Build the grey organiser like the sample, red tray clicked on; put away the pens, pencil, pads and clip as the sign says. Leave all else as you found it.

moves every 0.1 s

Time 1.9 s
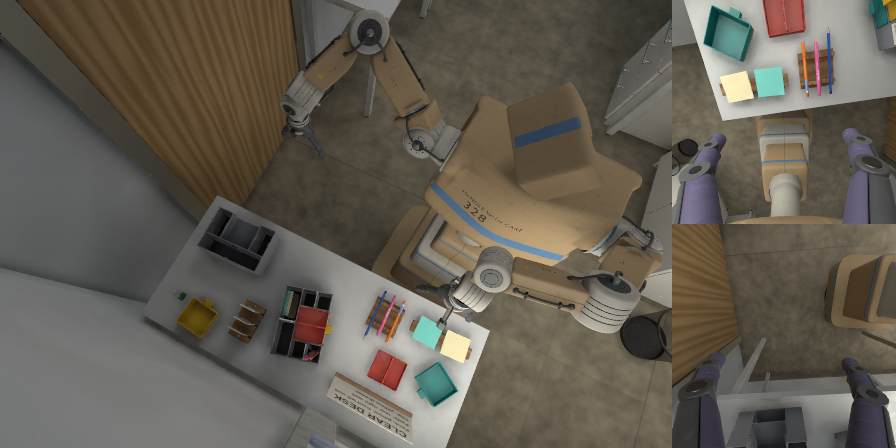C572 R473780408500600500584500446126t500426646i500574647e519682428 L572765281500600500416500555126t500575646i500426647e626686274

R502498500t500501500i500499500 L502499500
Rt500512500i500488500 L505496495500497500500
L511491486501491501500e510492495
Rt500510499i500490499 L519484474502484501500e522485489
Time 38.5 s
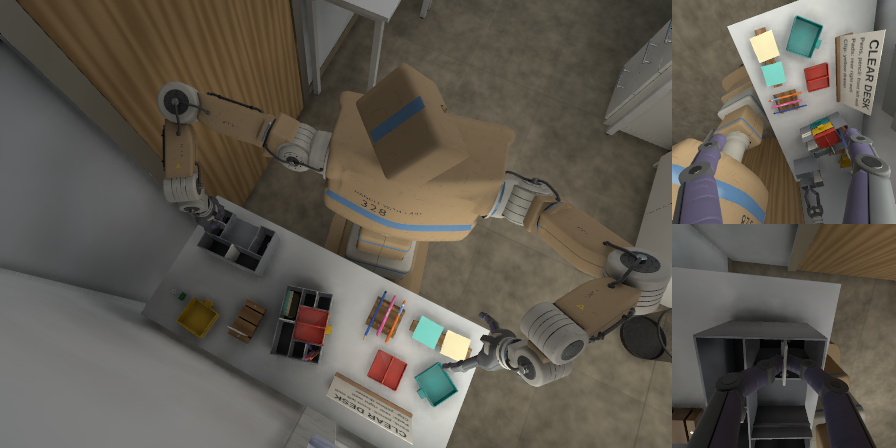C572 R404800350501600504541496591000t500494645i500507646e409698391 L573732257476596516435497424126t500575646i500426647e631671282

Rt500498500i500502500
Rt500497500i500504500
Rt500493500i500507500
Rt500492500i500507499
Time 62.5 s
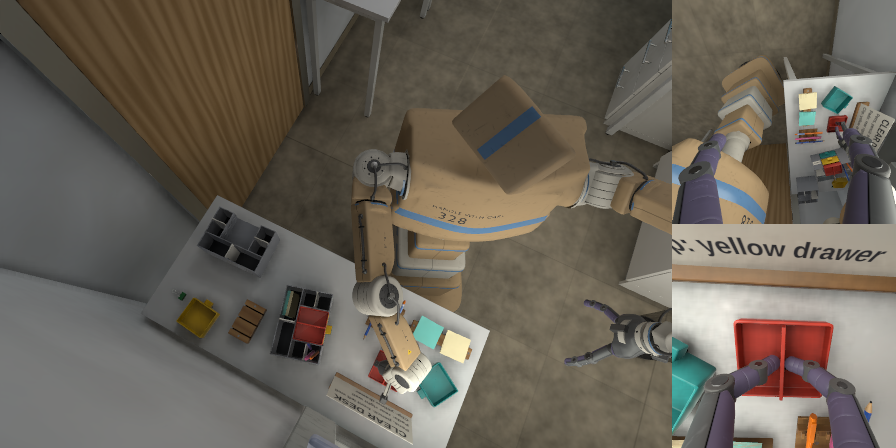C572 R540823237500600500411499545009t500485645i500511645e523728283 L640732262474596511452497412126t500575646i500426647e691671299

Rt500494502
Rt500497501
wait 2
Rt500504500i500495500
hold
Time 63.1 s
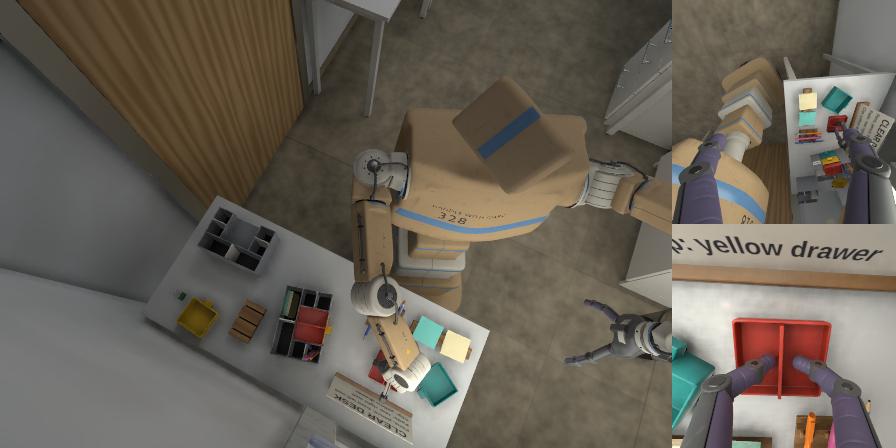C572 R540823237500600500411500545018t500482646i500517647e522728283 L640732262474596511452497412126t500575646i500426647e691671299

Rt500505500i500495500
Rt500505500i500495500
Rt500505500i500495500
Rt500505500i500495500
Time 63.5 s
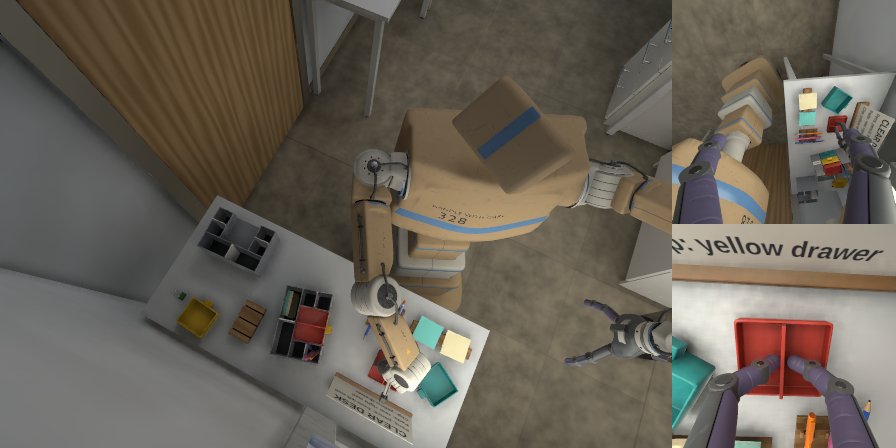C572 R540823237500600500411500545005t500489646i500511647e522728283 L640732262474596511452497412126t500575646i500426647e691671299

R498499503t500505500i500495500
Rt500501500i500497500
Rt500512494i500482491
Rt500526483i500463473
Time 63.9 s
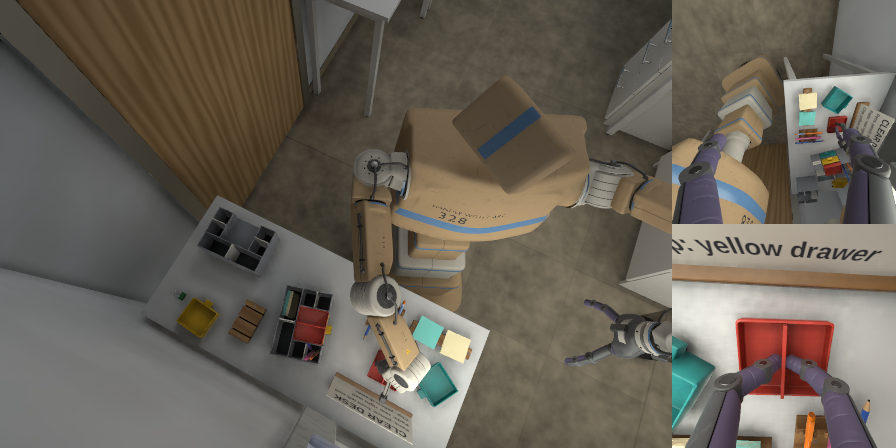C572 R540823237500600500411500545000t500491646i500507647e522728283 L640732262474596511452497412126t500575646i500426647e691671299

Rt500537471i500452454
Rt500535473
Rt500535474
hold
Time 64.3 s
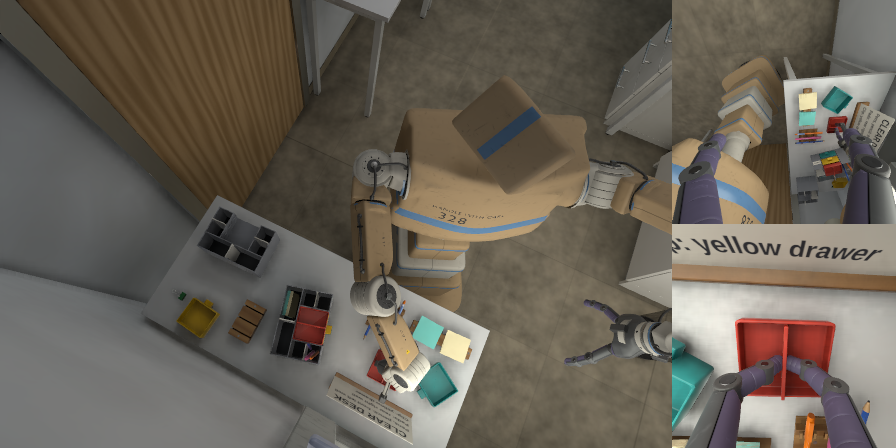C572 R540823237500600500411499545000t500493644i500506646e522728283 L640732262474596511452497412126t500575646i500426647e691671299

Ri500452456
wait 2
R498486504500502499500
R496473507501506497500
R489463516503517494500
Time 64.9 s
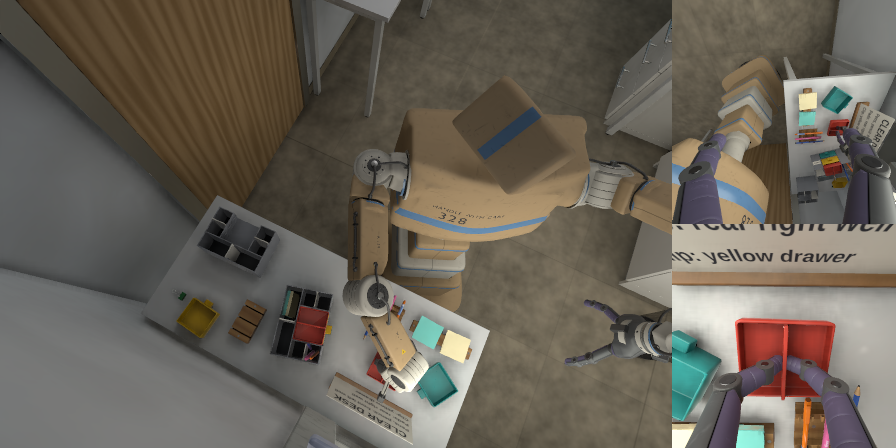C572 R539816239502600501414501551000t500493645i500506646e517724282 L640732262474596511452497412126t500575646i500426647e691671299

R482459526504527490500
R477457530505533488500e431481517
R475459532506535488500e436482525
R474464534507536489500e442484531
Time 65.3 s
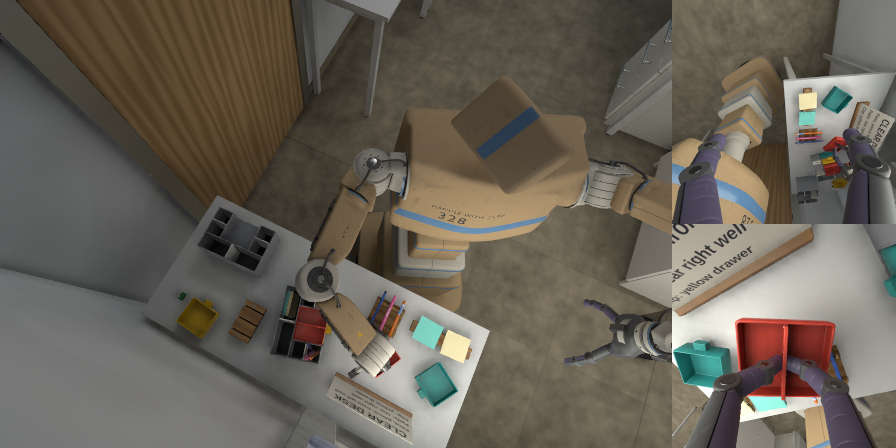C572 R530799251520598502449509585000t500493645i500506646e489715289 L639732262474596511452497412126t500575646i500426647e691671299

R472466537508537490500e445486537
R470470539509536490500
R469471539509536491500
R466474540509537492500
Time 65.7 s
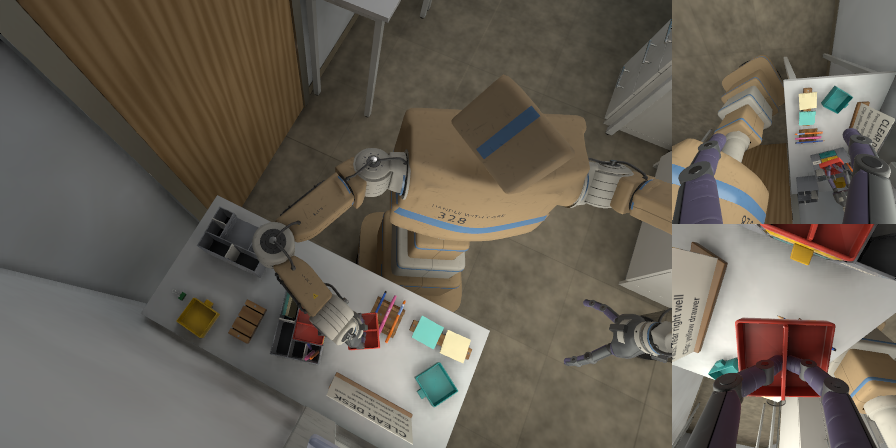C572 R517787266533594498501502600000t500493645i500506646e465712308 L639732262474596511452497412126t500575646i500426647e691671299

R464477542509537494500
R463480542509536495500
R462481543509537496500
R461484543508538497500
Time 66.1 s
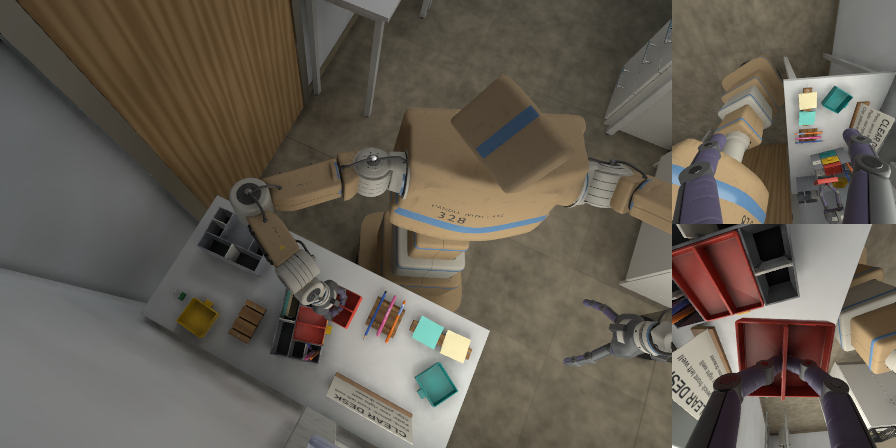C572 R501779283536593489551490585000t500493645i500506646e451713334 L639732262474596511452497412126t500575646i500426647e691671299

R462488543507537499500
R467491537506531500500
R474494528505525501500
R478495524504522502500
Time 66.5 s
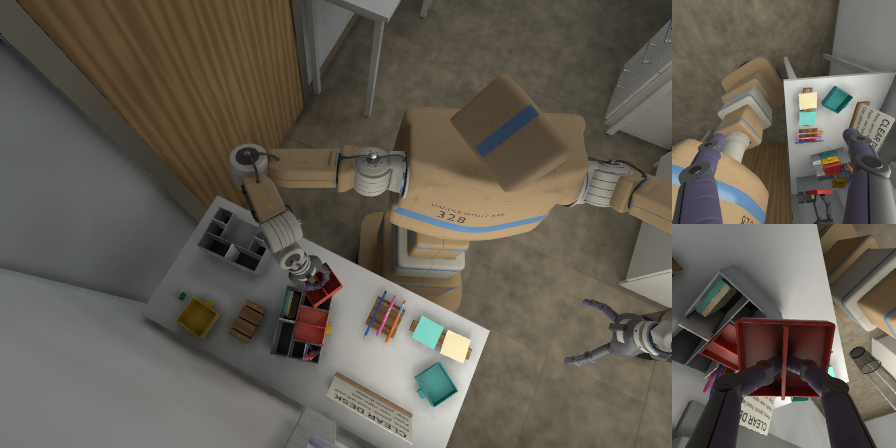C572 R487776297529594481582485555000t500493645i500506646e448715357 L639732262474596511452497412126t500575646i500426647e690671299

R474495527504524502500
R466496534505530504500e507485545
R461498539505534506500e513475548
R459499541505536507500e518469546
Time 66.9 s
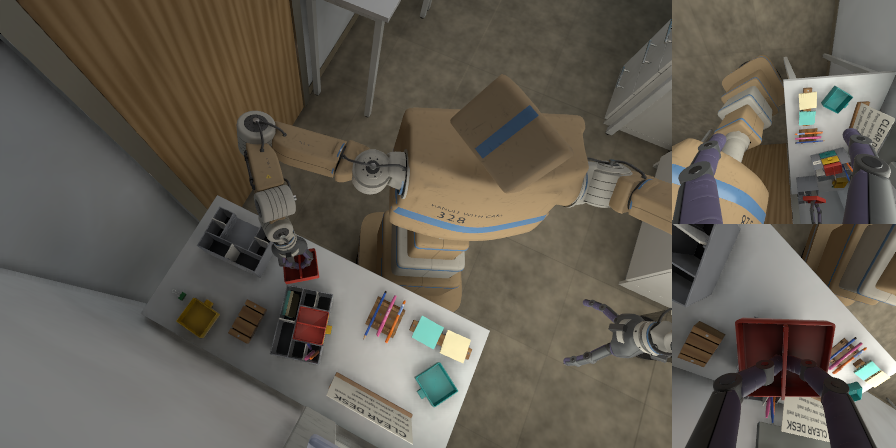C572 R471775311514596477599489512000t500493645i500506646e451710376 L639732262474596511452497412126t500575646i500426647e690671299

R457500541505535508500e522462540
R455503540505532509500e524458530
R454507538505526508500e520466519
R452510538505521507500e514480512
